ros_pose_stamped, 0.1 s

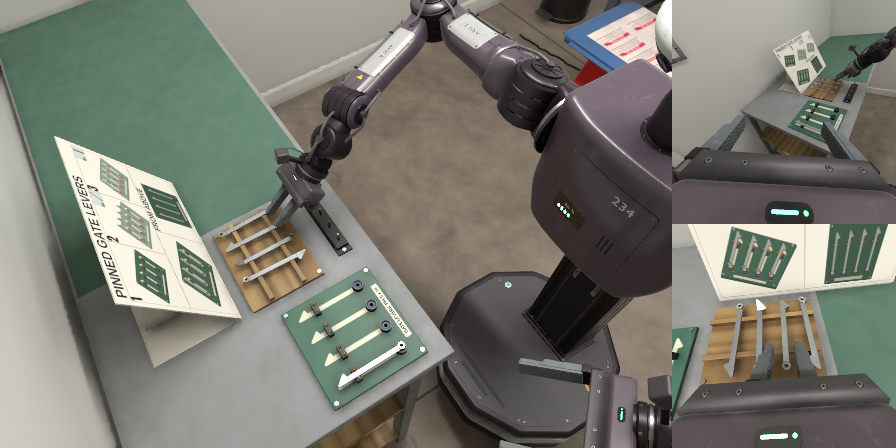R 539 -412 62, 74 1 -68, 1 -100 0, 28. L 434 174 308, 62 -70 -36, -78 -56 -28, 110. Base. Camera 661 210 951, -21 -50 -84, -87 48 -7
right_pose: {position: {x: 0.5393, y: -0.4118, z: 0.0617}, orientation: {x: -0.916, y: -0.006, z: -0.401, w: 0.004}}
right_gripper: {position: 0.0280}
left_pose: {position: {x: 0.4340, y: 0.1740, z: 0.3080}, orientation: {x: 0.694, y: -0.445, z: 0.545, w: 0.151}}
left_gripper: {position: 0.1100}
base: {forward: 0.0000, left: 0.0000, turn_left: 0.000}

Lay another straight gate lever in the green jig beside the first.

right_pose: {position: {x: 0.5437, y: -0.4118, z: 0.0579}, orientation: {x: -0.916, y: -0.006, z: -0.402, w: 0.004}}
left_pose: {position: {x: 0.4339, y: 0.1737, z: 0.3081}, orientation: {x: 0.694, y: -0.445, z: 0.546, w: 0.151}}
